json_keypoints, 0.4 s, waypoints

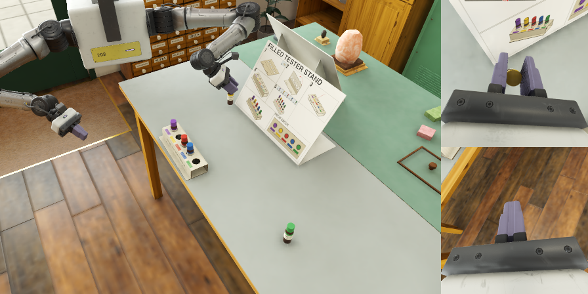R 492 -190 64, 63 61 -48, 70 -71 0, 0. L 453 412 116, 29 65 -70, 91 -40 0, 22. Base. Camera 1552 -25 986, -66 23 -72, 32 95 1
{"right": {"points": [416.8, -263.4, 122.1, 484.8, -182.7, 64.2, 498.8, -197.0, 64.1]}, "left": {"points": [418.2, 333.7, 200.1, 472.1, 403.3, 115.9, 433.9, 420.2, 115.8]}, "base": [0.0, 0.0, 0.000]}

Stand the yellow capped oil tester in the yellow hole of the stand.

{"right": {"points": [417.0, -263.0, 122.7, 485.0, -182.6, 64.2, 499.0, -197.0, 64.2]}, "left": {"points": [433.7, 287.8, 239.9, 492.2, 351.6, 156.2, 475.7, 363.5, 156.2]}}
